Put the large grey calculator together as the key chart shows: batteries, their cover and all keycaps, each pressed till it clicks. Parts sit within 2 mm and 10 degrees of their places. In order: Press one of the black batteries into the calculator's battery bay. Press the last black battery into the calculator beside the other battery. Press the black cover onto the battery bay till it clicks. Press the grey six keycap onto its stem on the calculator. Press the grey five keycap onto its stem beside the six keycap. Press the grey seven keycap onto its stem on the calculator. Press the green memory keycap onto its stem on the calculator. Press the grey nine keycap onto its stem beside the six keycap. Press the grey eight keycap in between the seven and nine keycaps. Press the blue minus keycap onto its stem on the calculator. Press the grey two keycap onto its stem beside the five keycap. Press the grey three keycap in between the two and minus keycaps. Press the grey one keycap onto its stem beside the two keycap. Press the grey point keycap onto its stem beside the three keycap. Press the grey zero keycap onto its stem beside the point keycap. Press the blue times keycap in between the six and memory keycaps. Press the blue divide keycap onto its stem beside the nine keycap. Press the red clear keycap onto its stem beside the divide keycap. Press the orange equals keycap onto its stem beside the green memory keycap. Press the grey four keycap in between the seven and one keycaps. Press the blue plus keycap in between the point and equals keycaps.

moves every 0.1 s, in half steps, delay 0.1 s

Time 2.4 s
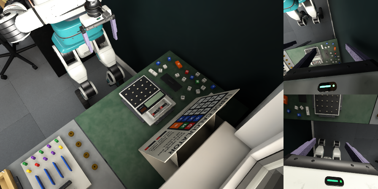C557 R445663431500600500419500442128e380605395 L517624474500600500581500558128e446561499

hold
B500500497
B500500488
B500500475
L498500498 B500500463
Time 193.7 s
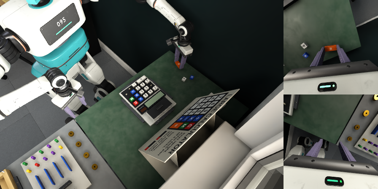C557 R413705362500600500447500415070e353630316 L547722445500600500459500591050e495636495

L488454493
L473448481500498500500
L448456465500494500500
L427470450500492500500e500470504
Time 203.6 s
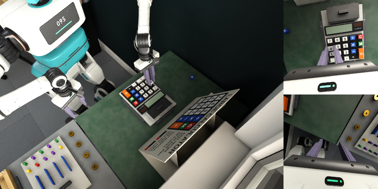C557 R413705362500600500447500415070e354629316 L504711405513598485424500434021e494621487

hold
L500512498
L500522498500502500500
L500522500
L500518500
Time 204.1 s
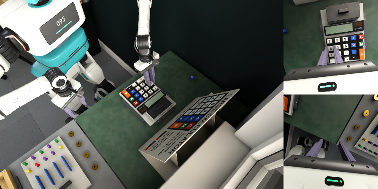C557 R413705362500600500447500415070e354629316 L504713405513598485424500435021e494623486

L500516498
L500516498
L500524498
L500528498e500510494
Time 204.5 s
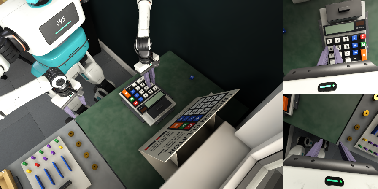C557 R412704362501600500447500415070e354629316 L504716405513598485424500435021e494624486

L500522500e500504498
L500514500
L500512500
hold
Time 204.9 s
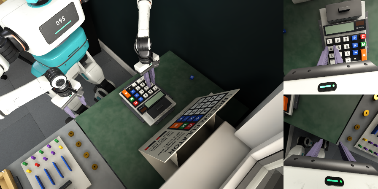C557 R412705362500600500447500415070e354629316 L504716405513598485424500435021e494623486

L500512500
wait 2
L500508498
L502506496
L502506500
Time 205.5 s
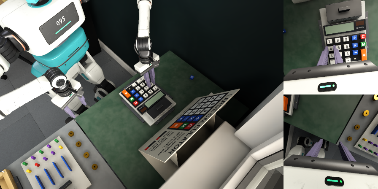C557 R413705362500600500447500415070e354629316 L504716405513598485424500435021e494623486

L500506504
L496506502
L494504498
L496506498
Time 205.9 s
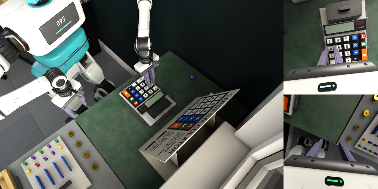C557 R413705362500600500447500415070e354629316 L504716405513598485424500435021e494624486

L500512498
L500520498
L500524498
L500516498
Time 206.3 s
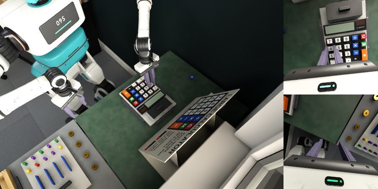C557 R412704362501600500447500415070e354629316 L504716405513598485424500435021e494624486

L500508498
L500506500
hold
hold
L500506498500500500510
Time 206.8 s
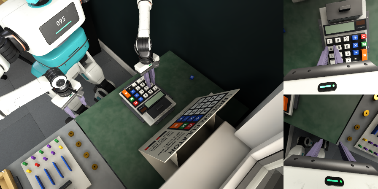C557 R413705362500600500447500415070e354629316 L504716405513598485424500435021e494624486

L500506498500500500505
hold
hold
hold
L498502498
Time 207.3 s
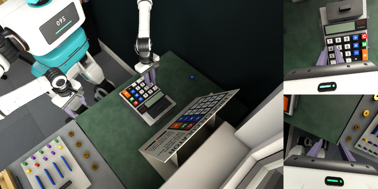C557 R413705362500600500447500415070e354629316 L504717405513598485424500435026e494624486

L498494498
L498480498
L500466498
L504458500
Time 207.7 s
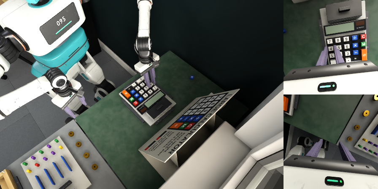C557 R413705362500600500447500415070e354629316 L504715405513598485424500435026e494623486

L522468507498496500512
L547484513498492498500
L573494518496490496500
L595500523494488496500
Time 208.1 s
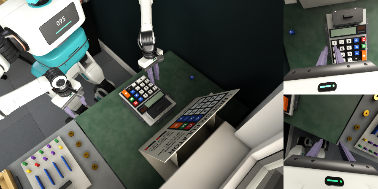C557 R413705362500600500447500415070e354629316 L511709407515598484426500432032e494621488

L609502528494484494500
L615502528494482494500e502510506
L615500526494484494500
L615498528494484492500
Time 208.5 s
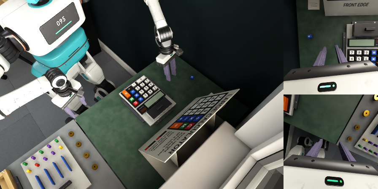C557 R413705362500600500447500415070e354629316 L535709412520596482435499424038e494624492

L609504528496484492500
L601512523496486492500
L583518520496488494500
L555522513498492494500
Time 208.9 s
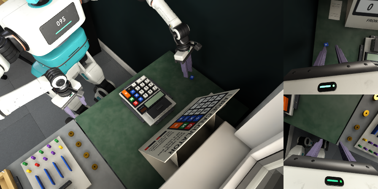C557 R413705362500600500447500415070e353629316 L558710418527595482444500417038e495629489

L530520506498496496500
L512516501
hold
L500504498
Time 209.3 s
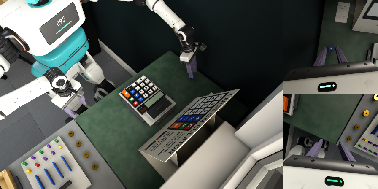C557 R413705362500600500447500415070e354629316 L564714420528594481446499416038e494633485

hold
hold
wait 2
L500512500500498500500
L500526502
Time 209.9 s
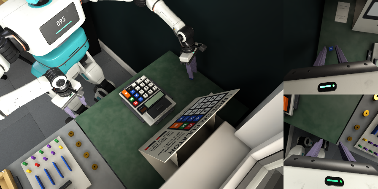C557 R413705362500600500447500415070e354629316 L564715419529594481446500416038e494634485

L500532502500498500500
L500526500
L498516498
L500508500
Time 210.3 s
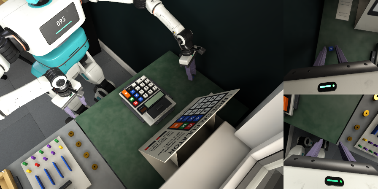C557 R413705362500600500447500415070e354629316 L564720420529594482448500415038e494637484

hold
hold
L500500500500500500462
hold
hold
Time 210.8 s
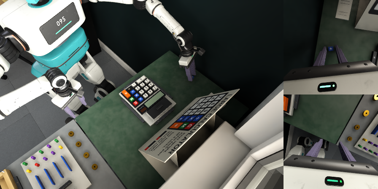C557 R413705362500600500447500415070e354629316 L564721420529594482447500415038e494637483

hold
hold
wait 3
L500486500
L496468500
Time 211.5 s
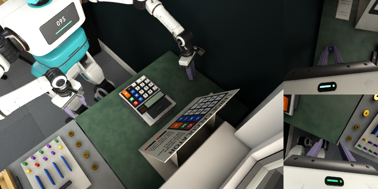C557 R413705362500600500447500415070e354629316 L564721420529594482447500415021e494637483

L484454497
L464448492500504500500
L433458484502508500500
L403472477500510500500
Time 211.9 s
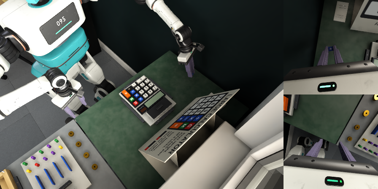C557 R413705362500600500447500415070e354629316 L560712419529594481447500415021e495631488

L381488474500510502500e498462534
L371498473500512502500e497466520
L369502471502514502500
L369502471502514502500
